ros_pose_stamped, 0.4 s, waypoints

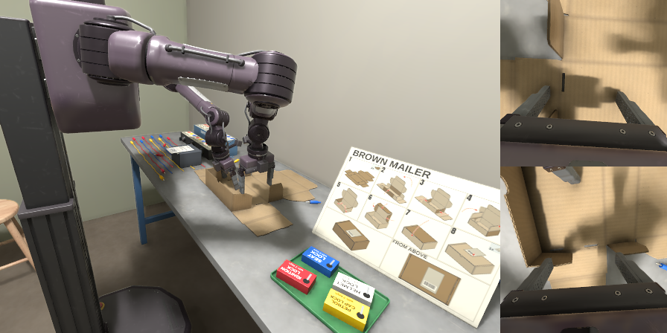R 485 -122 887, 9 8 -99, 100 1 9, 104. L 484 76 817, 33 0 -94, -1 -100 0, 109. Base. Camera 25 -813 1303, 49 79 -38, 86 -50 7
right_pose: {position: {x: 0.4853, y: -0.1218, z: 0.8873}, orientation: {x: 0.701, y: 0.711, z: 0.058, w: 0.006}}
right_gripper: {position: 0.1035}
left_pose: {position: {x: 0.4840, y: 0.0762, z: 0.8171}, orientation: {x: 0.986, y: -0.006, z: 0.168, w: 0.001}}
left_gripper: {position: 0.1091}
base: {forward: 0.0000, left: 0.0000, turn_left: 0.000}

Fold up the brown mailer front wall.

right_pose: {position: {x: 0.4854, y: -0.1230, z: 0.8817}, orientation: {x: 0.700, y: 0.712, z: 0.062, w: 0.012}}
right_gripper: {position: 0.1039}
left_pose: {position: {x: 0.4783, y: 0.0796, z: 0.8017}, orientation: {x: 0.964, y: -0.005, z: 0.265, w: -0.018}}
left_gripper: {position: 0.1100}
